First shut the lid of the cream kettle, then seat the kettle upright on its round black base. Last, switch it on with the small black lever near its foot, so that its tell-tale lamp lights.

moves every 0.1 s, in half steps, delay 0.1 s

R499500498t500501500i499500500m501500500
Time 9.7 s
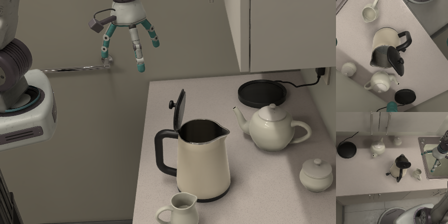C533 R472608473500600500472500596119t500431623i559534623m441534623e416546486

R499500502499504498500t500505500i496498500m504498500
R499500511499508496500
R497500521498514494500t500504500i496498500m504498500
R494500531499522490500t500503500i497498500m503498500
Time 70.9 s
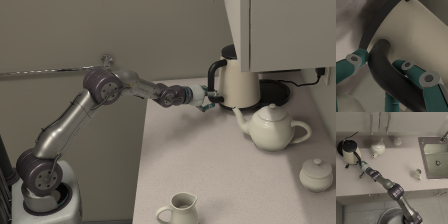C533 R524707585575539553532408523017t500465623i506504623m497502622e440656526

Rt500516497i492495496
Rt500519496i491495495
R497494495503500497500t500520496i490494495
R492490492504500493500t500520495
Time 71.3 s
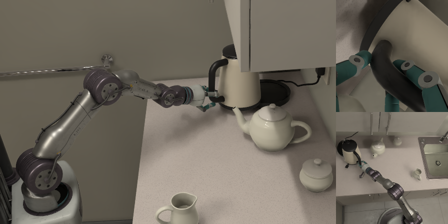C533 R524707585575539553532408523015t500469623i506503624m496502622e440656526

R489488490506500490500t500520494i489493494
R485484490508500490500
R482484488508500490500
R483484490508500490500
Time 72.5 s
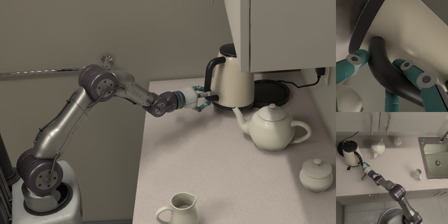C533 R519702582579523556519403513018t500466623i506504625m495503623e437652524

Rt500515499
R498494499502500499500
R501492502501500502500t500504499
R505486505497500505500t500507498
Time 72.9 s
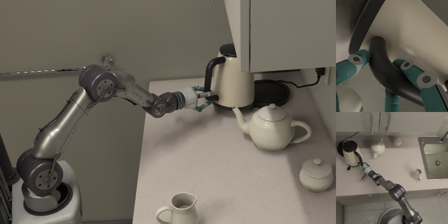C533 R519702582579523556519403513018t500467624i506504625m495503624e437652524

R510482508494500510500t500510497
R513482509491500513500t500513497
R515482510490500515500t500516496
R515480510490500515500t500519495
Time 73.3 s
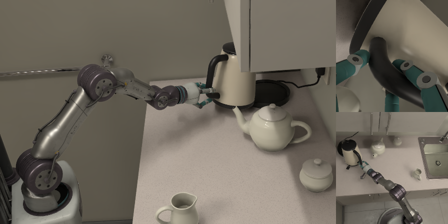C533 R520700583577531555526405518017t500467623i506503625m495503623e437651524

R515480510490500515500
R516482512490500515500
R516484512490500515500
R513484511489500513500
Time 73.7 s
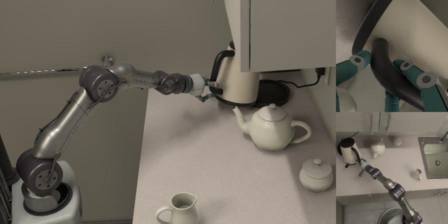C533 R524697587572546551538411527016t500469623i506503624m495503623e439655526

R510484508492500510500
R507486504494500508500t500501500
R504492501497500505500t500502499
Rt500503499
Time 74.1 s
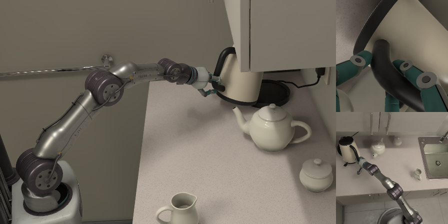C533 R526695588568554549544416531015t500469624i505503624m495503623e441658527

R501500498500500500500t500507498
R501498498t500511497
R501498498500500500500t500514496
Rt500516496
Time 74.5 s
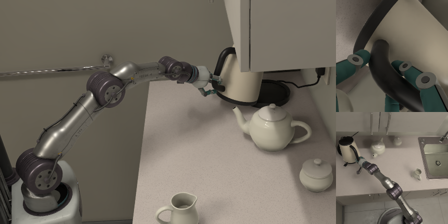C533 R527695589568556548545417532015t500467623i504502624m495503623e442659528

Rt500517496
R499498496t500517496
Rt500517496
Rt500517496
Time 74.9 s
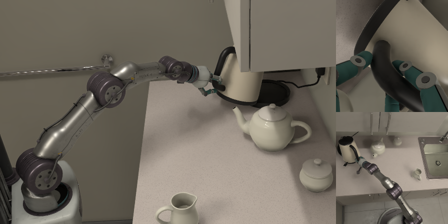C533 R527696589567556548545417532014t500470623i505503624m495503623e442659528

hold
Rt500517495
R499496496t500517494
R490496492t500517493
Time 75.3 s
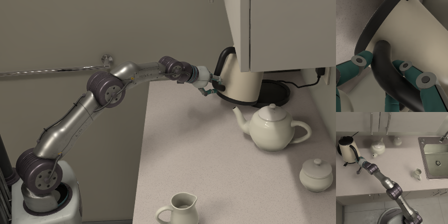C533 R527696589567556548546417533014t500470624i505503624m495503623e442659528

R480496487t500517492
R473494482
R468490480501498498500t500516492
R465490478t500516493
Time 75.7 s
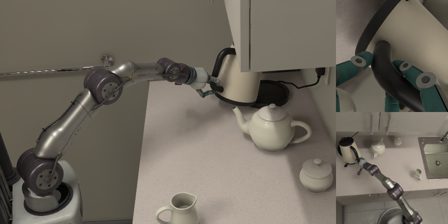C533 R524696587567556549545417532014t500470623i505503624m495503623e439655526

R466494480
R468494480
R468494482
R471494483500498500500
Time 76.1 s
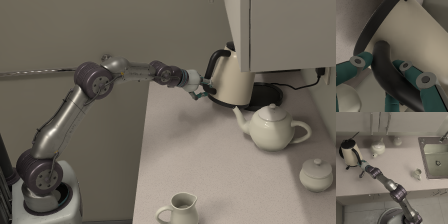C533 R517696584568555549544416532014t500470622i505503624m495503623e433647522

R476496486
R487496489
R494496493
R497494495502500499500
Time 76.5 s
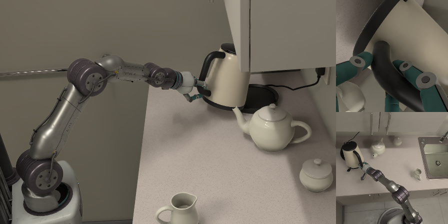C533 R513696582567555550544416533014t500470622i505503624m495503623e431645521

hold
hold
R497498495503500495500
R494502493506500492500
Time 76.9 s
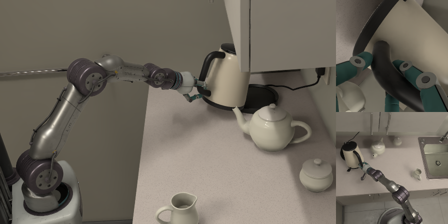C533 R513696582568554550543416532014t500470622i505503624m495503623e431645521

R489506490510500485500
R487510489515500479500t500500502
R486512487517500477500t500500503
R487514489519500476500t500501504
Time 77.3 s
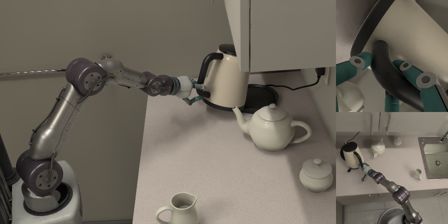C533 R512698581573542554533409525016t500468623i505503624m495503623e431644521

R489516490520500474500t500505502
R492516492520500474500t500509500i489494494
R497514495517500477500t500513496
R501510496516500481500
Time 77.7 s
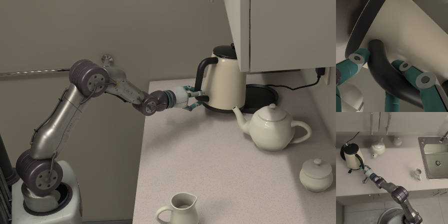C533 R510701580579522558517402513017t500466626i505503624m495503623e434648523

R506506498512500484500
R508504500509500487500t500506497
R515502502508500490500t500509495i488493494
R519502503506502492500t500513494
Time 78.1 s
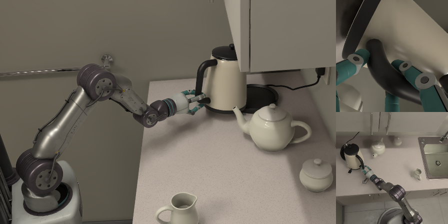C533 R511703580580512559509401507017t500466624i505503625m495503623e437652525

Rt500517494
R506498498503500497500t500520494m509495495
Rt500520497m510494495
hold
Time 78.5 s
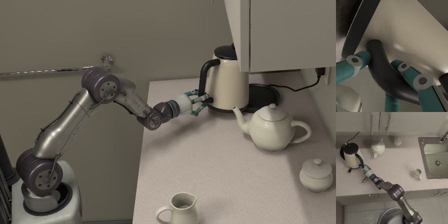C533 R514704581581508558506400505015t500469621i504502625m494503624e439655526

R499496498t500502502
R502496499505500495500t500503502
R502496501508500490500t500505501
R507498502509500487500t500509500
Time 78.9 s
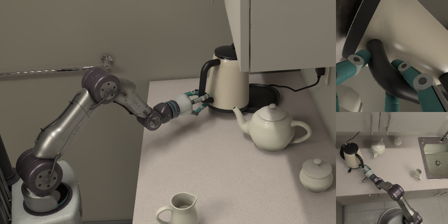C533 R514704581581506558505400504017t500466624i504502625m494503624e440656527

R512498505510500489500t500513498
R516498506510500489500t500517496
R518498506508500490500
R520498505506502490500
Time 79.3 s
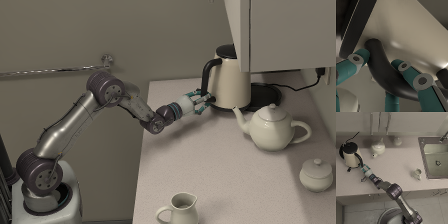C533 R517705582581499558499400499017t500467624i505503626m494503625e442661528

R520498505t500505498
R513496503505500495500t500508497
Rt500512495
Rt500516495
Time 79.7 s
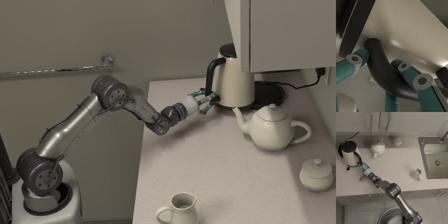C533 R520705584581496558497400497018t500466623i504503626m494503625e444664529

Rt500520495
Rt500521496
hold
R501494496
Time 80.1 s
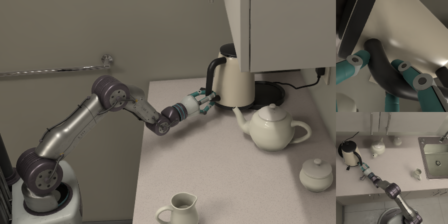C533 R520705584581496558496400497017t500467623i505503626m494504625e444664529

R501492498
Rt500503500
Rt500505500
Rt500509500
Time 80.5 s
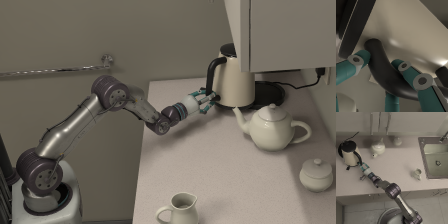C533 R520705584581496558497400498018t500466623i504503626m494504625e444663529

Rt500514499
R501494496501500498500t500518498
R501490498499500502500t500521496
R500486500496500507500
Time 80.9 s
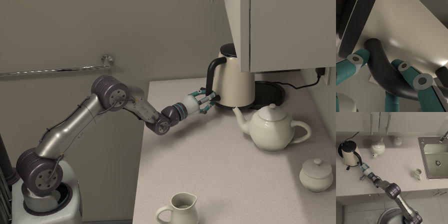C533 R521705584581497558497400498017t500467624i505503626m494504625e443663529

R500482500492500510500
R501480502490500515500
R501478502485500521500
R501478504483500523500
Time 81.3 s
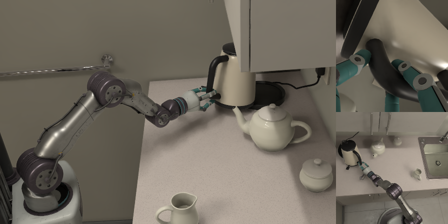C533 R521703585581508558507400505016t500468625i505503626m494504625e441658527

R501476504483498523500
R499476504481498524500
R501478504481498524500t500501498
R501480502483500523500t500502496m511494494
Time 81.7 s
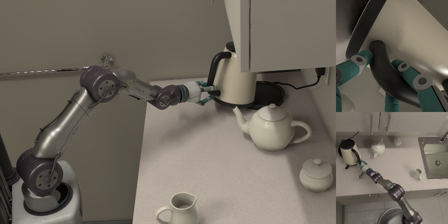C533 R521699587577532556526405519015t500469625i504502625m494503624e437652525

R500482500487500520500t500502494
R498484499490500515500t500506494i488493494m511494494
R494486500490498511500t500510495
R489488499494498508500t500512498i488493493m512493494
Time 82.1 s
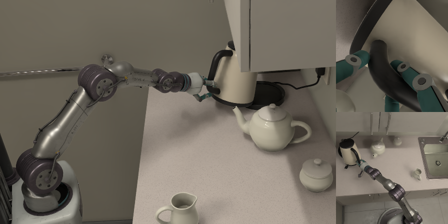C533 R522697587571547552538412528015t500467620i504502626m495503624e437652525

R482490494496498507500
R477492492496498507500
R475494490
R480494493
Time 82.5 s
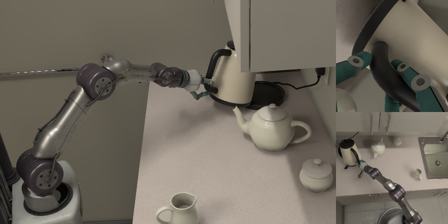C533 R518696587568553551542415532014t500469621i504502626m495503625e435650524

R486494495
hold
R497496495
hold
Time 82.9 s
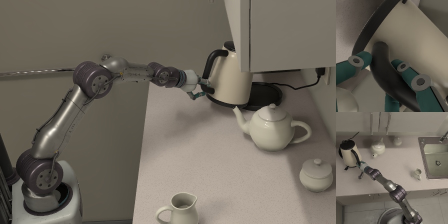C533 R516696587568553551542415532014t500469621i504502626m495503625e434649524

R493494496
R484494496500498500500
R474494495500496500500
R467492494
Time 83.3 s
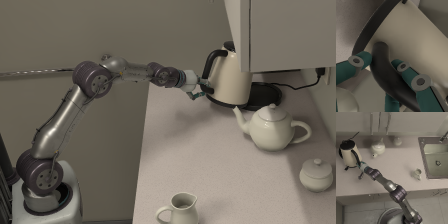C533 R515696587567553552542415532014t500469621i504502626m495503625e433648524

R465490495500496500500
R467490494500496500500
R468492496499496498500
R470492496499496498500
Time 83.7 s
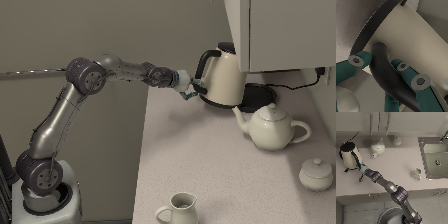C533 R510696586566553553542415533014t500469621i504502626m495503625e430645522

R478494495
R489494497500498500500
hold
hold
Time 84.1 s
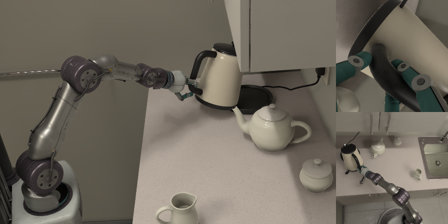C533 R506695586565553554541415534014t500469621i504503626m495503625e428643522

hold
hold
R495494497
hold
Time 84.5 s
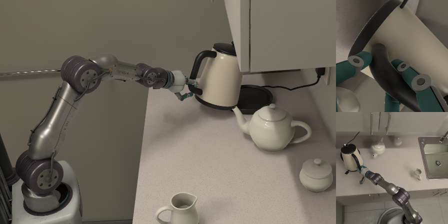C533 R506695586565553554541415534014t500469621i504502626m495503625e428643522

hold
R495494495
hold
hold
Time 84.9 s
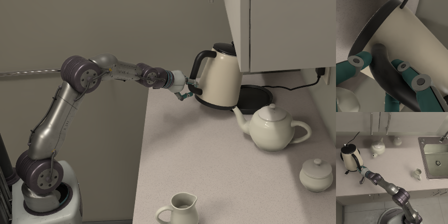C533 R505695586565553554541415534014t500469621i504503626m495503625e427643522

R486494495
R476494494502498499500
R467494492500496500500
R465494493500496500500
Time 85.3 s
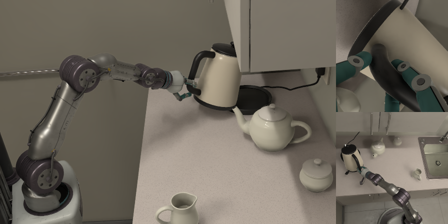C533 R503695586565553555541415534014t500469621i504503626m495503625e425641521

R465496493500496500500
R465496493500496500500
R467494492499496498500
R471494493499496498500
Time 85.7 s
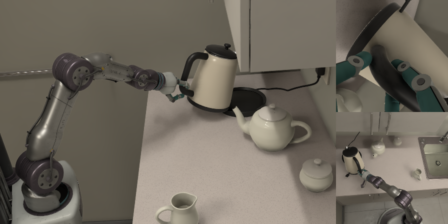C533 R497695585563553556540415535014t500469621i504503626m495503625e423639519

R480494495
hold
R495496497
hold
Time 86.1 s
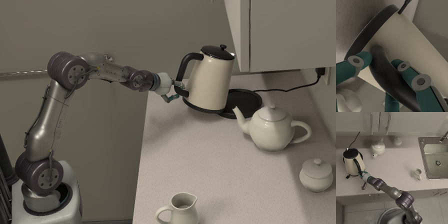C533 R494695585563553557539415536015t500469621i504503626m495503625e421637518

R495498497
R491508498500498500500
R485522498
R479534497499496502500
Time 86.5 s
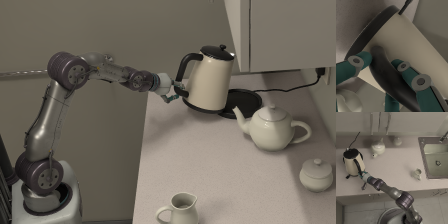C533 R493697585562553557539415536014t500469621i504502626m495503625e421638519

R475540498497496503500
R477542498497496503500
R479542499497496503500
R484542500497498505500i487493493
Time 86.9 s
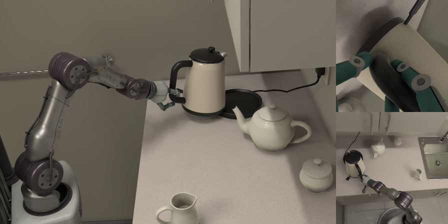C533 R489704585560555558540417538013t500470621i504502626m495503625e421639520

R488540501495498505500
R490538501495498505500
R487534499497498505500i488493493
R483522498499498502500
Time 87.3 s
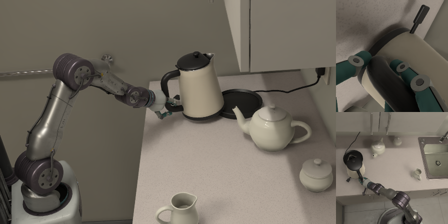C533 R486714586557559557541419542015t500468622i504502626m495503625e424642524

R480508495499496502500
R476504494
R477500492
R484498494499498502500t500506498
